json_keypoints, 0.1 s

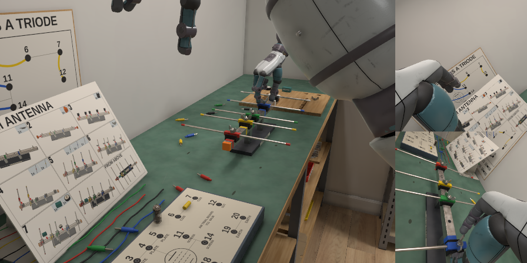R 641 -191 133, 1 3 -100, 52 85 3, 26, tips 21 26 153, 22 90 155, 9 55 87. L 625 548 452, 42 -7 -91, -89 16 -42, 119, tips 21 14 152, 30 -130 154, 6 -130 154. Base. Camera 286 1056 498, 42 -83 -37, -89 -45 0
{"right": {"points": [639.1, -194.8, 253.2, 628.9, -210.9, 132.6, 652.8, -171.8, 134.0], "thumb": [21.0, 26.3, 153.2], "index": [22.0, 90.0, 154.9], "middle": [8.8, 55.2, 87.2]}, "left": {"points": [575.5, 556.3, 560.9, 563.3, 558.6, 422.8, 687.5, 537.0, 481.5], "thumb": [21.4, 13.6, 151.9], "index": [29.9, -129.6, 153.6], "middle": [5.8, -130.1, 154.5]}, "base": [0.0, 0.0, 0.000]}

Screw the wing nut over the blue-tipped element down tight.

{"right": {"points": [628.3, -200.6, 255.3, 617.2, -219.5, 135.1, 641.1, -180.4, 135.5], "thumb": [21.1, 25.5, 153.3], "index": [21.5, 90.0, 154.9], "middle": [8.8, 54.2, 92.2]}, "left": {"points": [575.3, 556.0, 561.0, 563.2, 558.4, 422.9, 687.3, 536.8, 481.5], "thumb": [21.4, 13.5, 151.9]}}
